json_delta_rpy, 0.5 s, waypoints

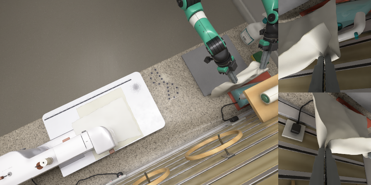R 538 -106 1016, 63 36 -69, -50 87 0, 2. L 538 78 985, 66 -24 -71, 34 94 0, 2. Base. Camera 573 -632 1944, -19 9 -98, 44 90 0

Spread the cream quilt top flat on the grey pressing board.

{"right": {"position": {"x": -6.5, "y": 0.0, "z": -11.1}, "grip": 0.03}, "left": {"position": {"x": -6.2, "y": 0.9, "z": -9.0}, "grip": 0.05}, "base": {"forward": 0.0, "left": 0.5, "turn_left": 0.0}}
